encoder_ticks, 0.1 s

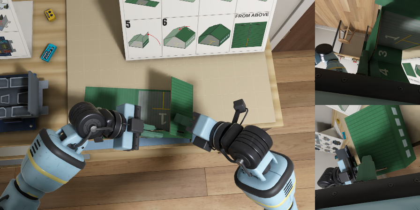R joints 52 41 1 121 -111 83 -114, 532 -276 133, 56 54 -63, -32 -57 -76, 0. L joints 96 -8 -62 57 -85 68 -56, 521 -215 76, -23 -76 -60, 96 -28 -1, 2. Torso joints 360. Base. Camera 380 -163 991, 23 -8 -97, -24 -97 2
2638,2516,2054,3419,787,2995,753,0,3137,1960,1340,2696,1078,2817,1412,2,360,0,0,2048

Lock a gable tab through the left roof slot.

2641,2507,2038,3418,772,2988,757,0,3138,1958,1340,2693,1079,2819,1412,0,360,0,0,2048
